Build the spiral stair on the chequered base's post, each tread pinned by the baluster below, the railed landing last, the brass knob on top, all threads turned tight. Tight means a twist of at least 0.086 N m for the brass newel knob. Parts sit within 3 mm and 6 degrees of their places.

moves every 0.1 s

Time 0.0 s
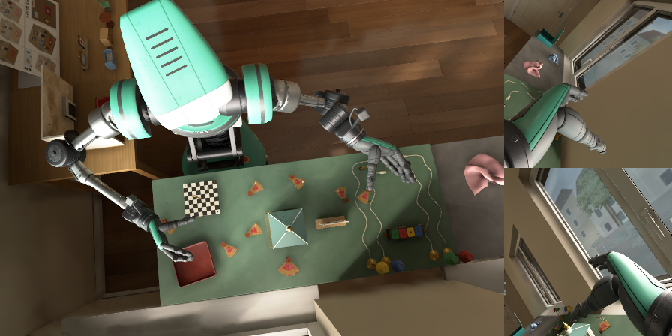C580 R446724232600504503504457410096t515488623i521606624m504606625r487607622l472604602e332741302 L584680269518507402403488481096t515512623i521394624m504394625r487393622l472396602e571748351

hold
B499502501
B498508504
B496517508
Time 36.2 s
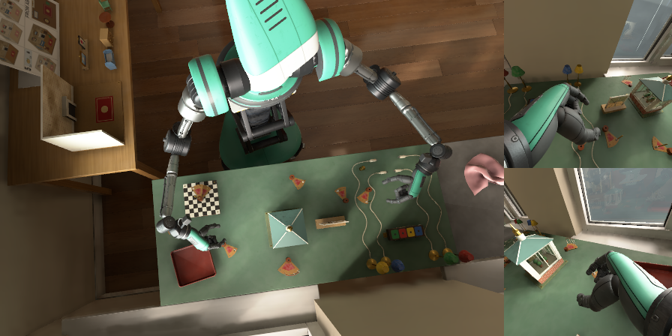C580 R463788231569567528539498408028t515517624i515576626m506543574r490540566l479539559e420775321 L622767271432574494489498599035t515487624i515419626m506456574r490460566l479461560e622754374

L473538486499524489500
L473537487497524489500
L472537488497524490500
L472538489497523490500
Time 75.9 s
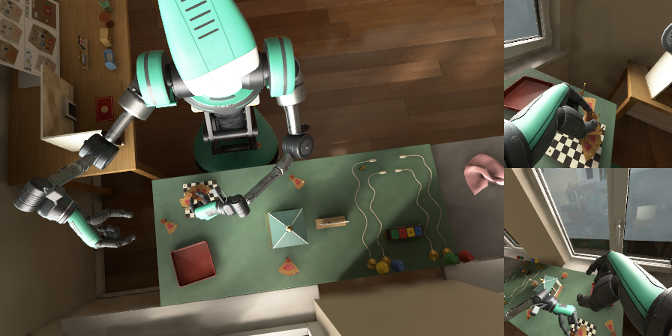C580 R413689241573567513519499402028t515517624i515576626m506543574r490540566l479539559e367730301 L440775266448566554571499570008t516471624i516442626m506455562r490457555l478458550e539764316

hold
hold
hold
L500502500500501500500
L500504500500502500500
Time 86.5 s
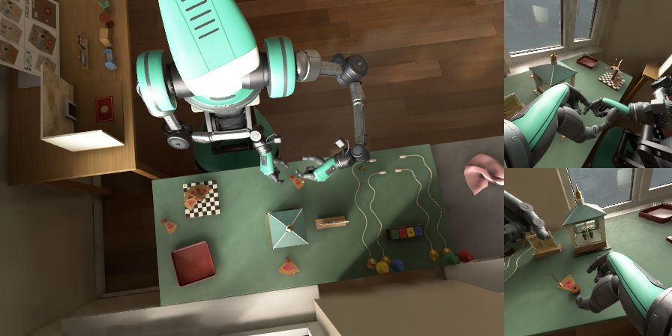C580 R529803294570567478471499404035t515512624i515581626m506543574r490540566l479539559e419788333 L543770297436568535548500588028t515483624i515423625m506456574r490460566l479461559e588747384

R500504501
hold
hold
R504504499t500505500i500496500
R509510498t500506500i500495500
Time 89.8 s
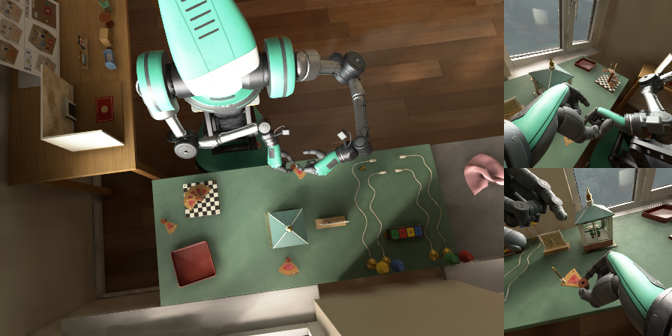C580 R536798300570568478471499404008t515529624i517559626m506545563r490542556l478542551e428781322 L543761302436568535548500588028t515483624i515423625m506456574r490460566l479461559e587748387

B499502494
B498505484
B497510471
B496514460
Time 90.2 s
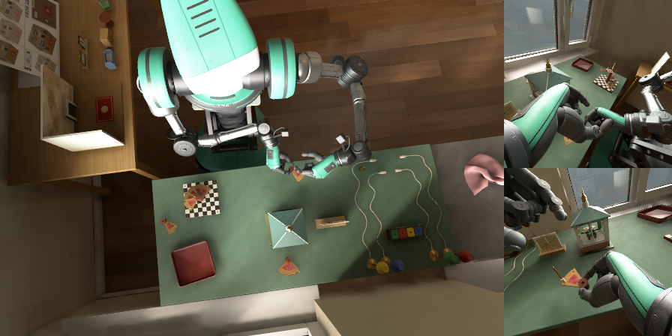C580 R534798298569568474466499406008t516528624i517559626m506545563r490542556l478542551e427781324 L541761299438568538553500585028t515483624i515423625m506456574r490460566l479461559e589748383

B495518450
B494521441
B493523432
B493525425
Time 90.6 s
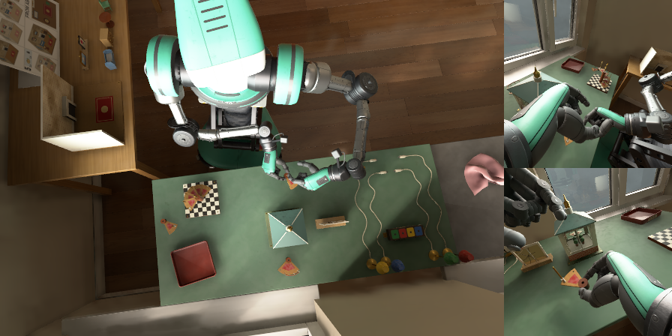C580 R529798291564568464452499412008t516528624i517559626m506545563r490542556l478542551e427781334 L535761291444568547565500576028t515483624i515423625m506456574r490460566l479461559e597748366

B493527421
B493529418
B492529417
B492529417
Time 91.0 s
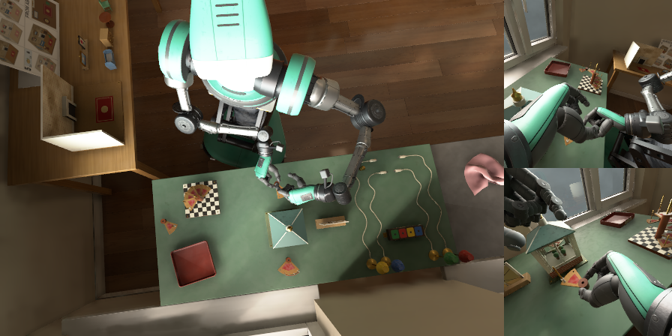C580 R517798282553568449431499428008t516528624i517559626m506545563r490542556l478542551e429781348 L524761280458568560582500557028t515483624i515423625m506456574r490460566l479461559e601748340

B493528420
B493526424
B494524430
Rt504517495r500501500 B494521438
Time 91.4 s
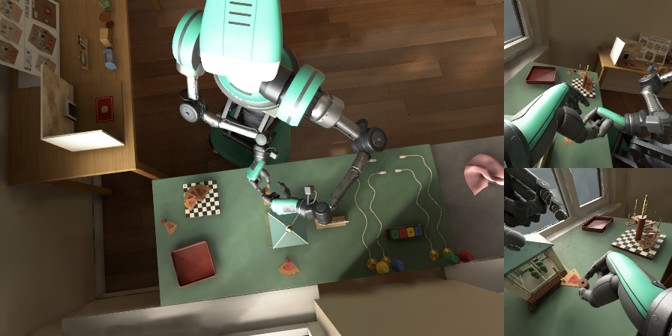C580 R506798277541568439417499444008t516528624i517559626m506545563r490542556l478542551e434781361 L512761274472568568592500538028t515483624i515423625m506456574r490460566l479461559e601748315

B495518447
B495514457
B496511468
B498507481
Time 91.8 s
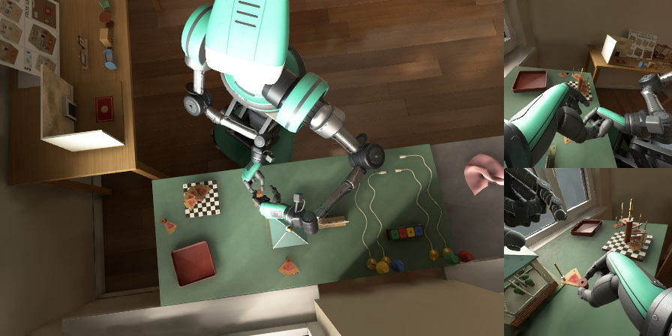C580 R500798275534568435412499453008t518528624i517559626m506545563r490543556l478542550e438781367 L506761272479568570596500528028t515483624i515423625m506456574r490460566l479461559e597748301

B499503492
hold
hold
R500499501t500517495
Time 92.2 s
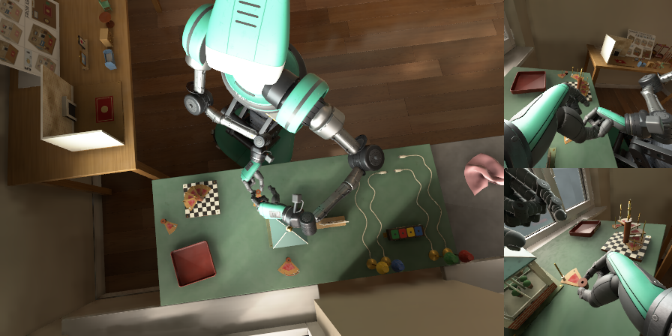C580 R499798275533568434411499454008t518528624i517559626m506545563r490543556l478542550e439781368 L505761272480568570596500527028t515483624i515423625m506456574r490460566l479461559e597748299

hold
hold
hold
hold
R493488500500501500500 L504492495
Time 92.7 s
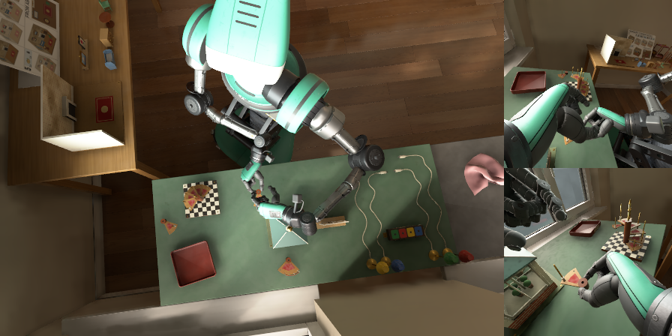C580 R499798275533568434411499454008t517528624i517559626m506545563r490543556l478542550e439781368 L505761272480568571596500527028t515483624i515423625m506456574r490460566l479461559e597748299

R486474499500503500500e493495495 L509484488
R480462498500504500500e483485484 L513476482
R477455497500505500500e479478478 L514473479
R474450497500505500500e480476477 L514473479
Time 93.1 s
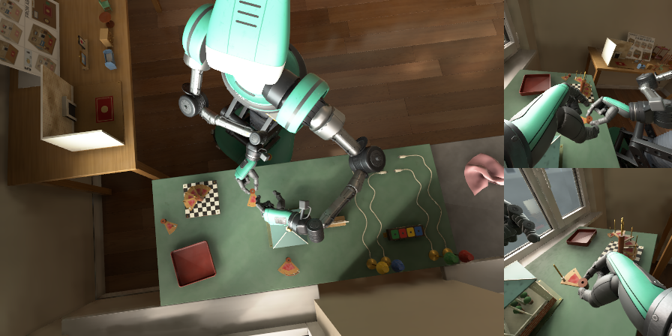C580 R492784275530568433409499459008t517528624i517559626m506545563r490543556l478542550e433776363 L509753265480568570596500527028t515483624i515423625m506456574r490460566l479461559e597745296

R471448497501506499500e485479482 L513475481
R465454496501507499500e487485489 L511480486
R458462495500509500500e486488495 L509484489
R450478495500510500500e482493503 L505491494
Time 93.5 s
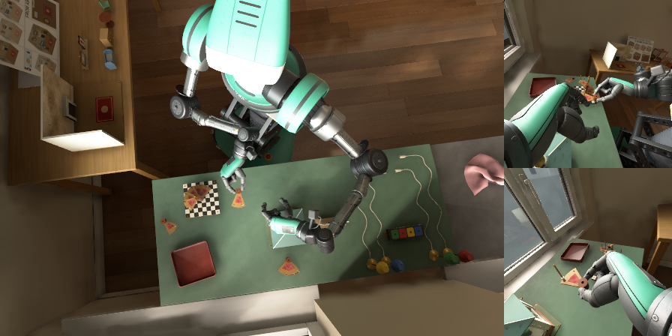C580 R478766273524568431405500468008t517528624i517559626m506545563r490543556l478542550e427769358 L514745259480568570596500527028t515483624i515423625m506456574r490460566l479461559e596740292

R444491495500511500500e479496510
R441499494501512499500e479498514
R442500494500512499500e480498513
R447501494500511500500e483498511
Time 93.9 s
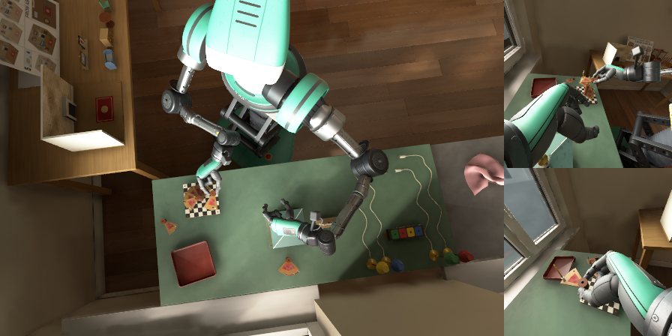C580 R457763271515568428402501481008t517528624i517559626m506545563r490543556l478542550e418768363 L514744258480568571596500527028t515483624i515423625m506456574r490460566l479461559e596739292

R453502495500510500500e486498510
R464505496500508500500
R475509498500506500500
R487508499
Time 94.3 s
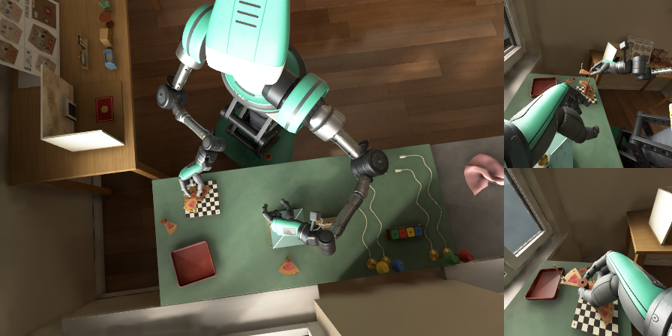C580 R438765269505568427400502494008t517528624i517559626m506545563r490543556l478542550e414768367 L514744258480568571596500527028t515483624i515423625m506456574r490460566l479461559e596739292

hold
hold
hold
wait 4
R501504502500500502500 L500500501
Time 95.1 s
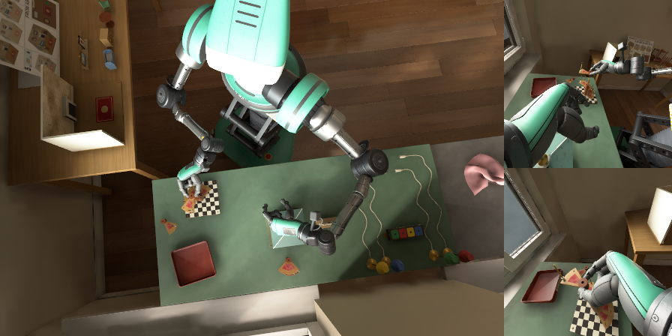C580 R437766269505568427400502495008t517528624i517559626m506545563r490543556l478542550e413768367 L514744258480568571596500527028t515483624i515423625m506456574r490460566l479461559e596739292

R502508503501499504500
R502509502
R501507501500500501500
R500507500
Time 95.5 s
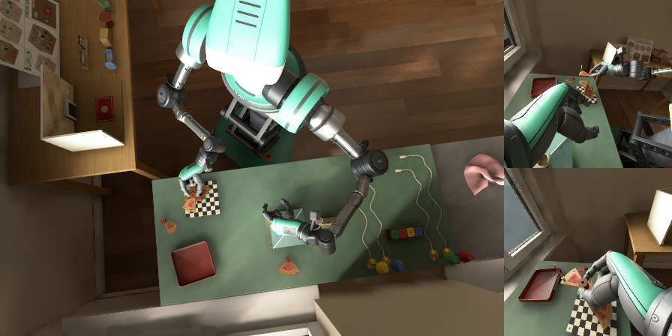C580 R437769270503569428400498494008t517528624i517559626m506545563r490543556l478542550e414769368 L514744259480568571596500527028t515483624i515423625m506456574r490460566l479461559e596739292

R500508500
R500508500
R500507500
R500504500
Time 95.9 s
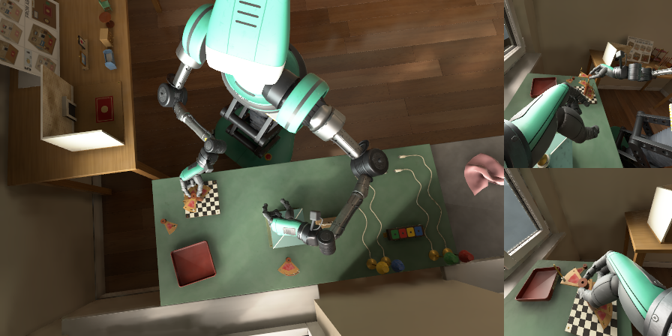C580 R437773270502569427400498495008t517528624i517559626m506545563r490543556l478542550e414770370 L514744259480568571596500527028t515483624i515423625m506456574r490460566l479461559e596739292

hold
hold
R500500500
R500502500
R500504500
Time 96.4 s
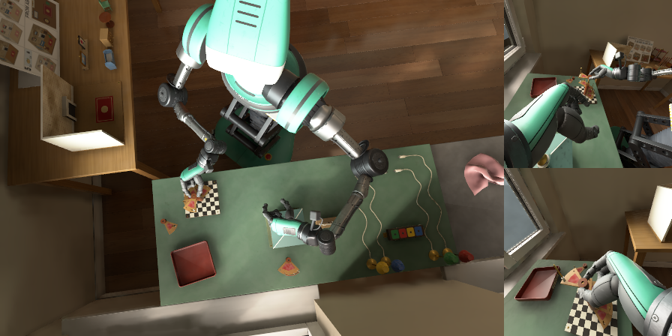C580 R437774269502569427400498495008t517528624i517559626m506545563r490543556l478542550e414770370 L514744259480568571596500527028t515483624i515423625m506456574r490460566l479461559e596739292

R499506500
R499506500e497499502
R500506500
R500505500
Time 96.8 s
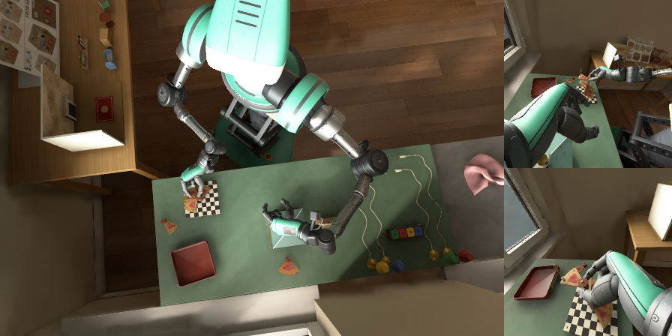C580 R437776269502569427400498495008t517528624i517559626m506545563r490543556l478542550e413770370 L514744259480568570596500527028t515483624i515423625m506456574r490460566l479461559e596739292

R500506500
R500506500
R500506500
R500506500
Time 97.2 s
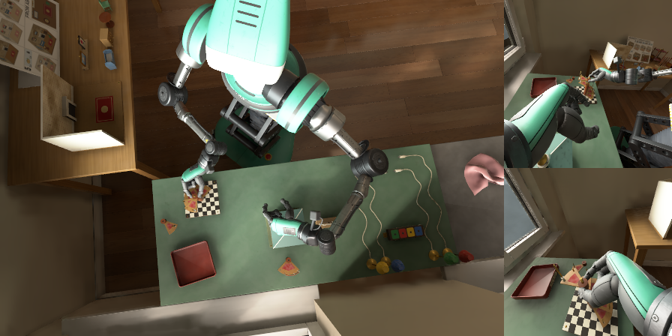C580 R437779269502569427400498495008t517528624i517559626m506545563r490543556l478542550e414771371 L514744259480568571596500527028t515483624i515423625m506456574r490460566l479461559e596739292

R500506500
R500506500500501500500
R500506500
R500505500
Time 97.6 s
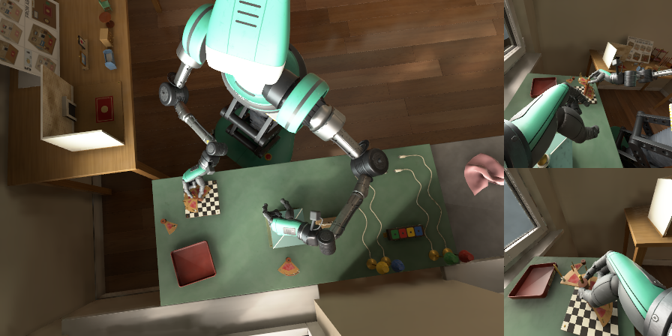C580 R437781269502569427400498496008t517528624i517559626m506545563r490543556l478542550e414772372 L514744259480568571596500527028t515483624i515423625m506456574r490460566l479461559e596739292

R500505500
R500506500
R500506500500501500500
R500506500
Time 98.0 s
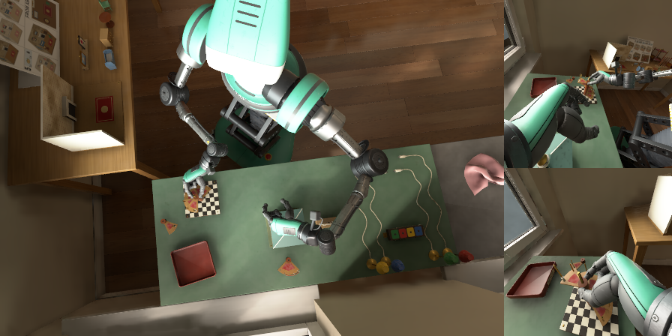C580 R437783269501569427400498497008t517528624i517559626m506545563r490543556l478542550e415772373 L514744259480568571596500527028t515483624i515423625m506456574r490460566l479461559e596739292

R500506500
R500506501
R500506501
R500505500
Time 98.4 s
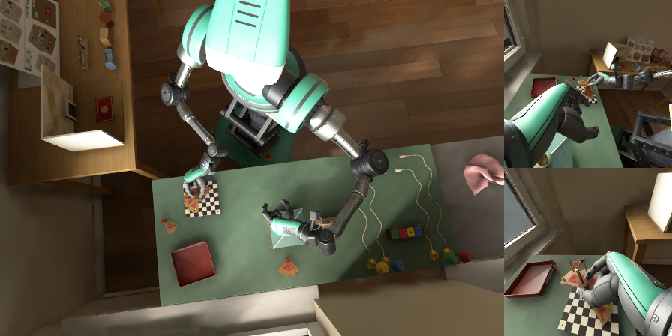C580 R437786270501569427400498497008t517528624i517559626m506545563r490543556l478542550e415773373 L514744259480568571596500527028t515483624i515423625m506456574r490460566l479461559e596739292

R500503500
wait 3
Rt500509498i500492497
R500500501t499500500i500499500
Rt500499500i500501500
Rt500499500i501502500
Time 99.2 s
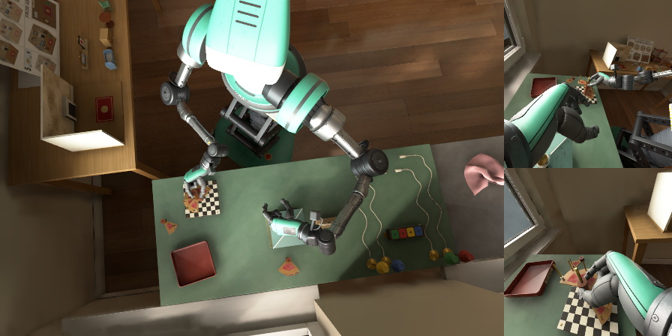C580 R437786270501569427400498497011t517527624i517560626m506545563r490543556l478542550e415773374 L514744259480568571596500527028t515483624i515423625m506456574r490460566l479461559e596739292

Rt500498500i500502500
Rt500497500i500503500
Rt499495500i499508500m500499504r500498503l500498503
Rt499497500m500498507r500497504l500499503
